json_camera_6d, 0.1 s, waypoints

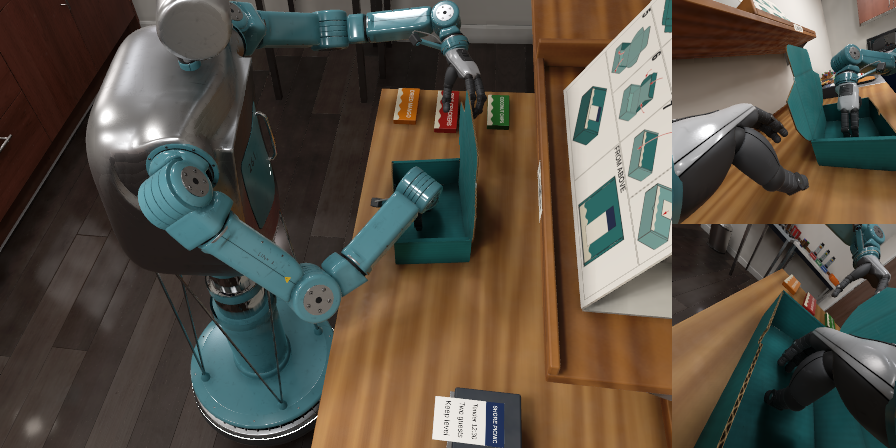R 189 -19 1438, 10 65 76, 26 -75 61, 42, tips 15 18 125, 21 75 125, 4 76 126. L 281 -262 1491, -9 95 29, -51 -30 80, 66, tips 15 -6 124, 22 -87 125, 4 -87 125. Base. Camera 1977, -10 -65 -76
{"right": {"position": [0.189, -0.019, 1.438], "rotation": [-0.960, -0.137, 0.243, 0.261, -0.750, 0.608], "gripper": 0.042, "thumb": [0.015, 0.018, 0.125], "index": [0.021, 0.075, 0.125], "middle": [0.004, 0.076, 0.126]}, "left": {"position": [0.281, -0.262, 1.491], "rotation": [-0.854, 0.076, -0.515, -0.512, -0.300, 0.805], "gripper": 0.066, "thumb": [0.015, -0.006, 0.124], "index": [0.022, -0.087, 0.125], "middle": [0.004, -0.087, 0.125]}, "base": [0.000, 0.000, 0.000]}

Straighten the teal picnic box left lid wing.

{"right": {"position": [0.188, -0.019, 1.438], "rotation": [-0.962, -0.132, 0.239, 0.254, -0.751, 0.610], "gripper": 0.042, "thumb": [0.015, 0.018, 0.125], "index": [0.021, 0.075, 0.125], "middle": [0.004, 0.076, 0.126]}, "left": {"position": [0.286, -0.242, 1.483], "rotation": [-0.842, 0.046, -0.537, -0.527, -0.278, 0.803], "gripper": 0.065, "thumb": [0.015, -0.007, 0.124], "index": [0.022, -0.088, 0.125], "middle": [0.004, -0.087, 0.125]}, "base": [0.000, 0.000, 0.000]}
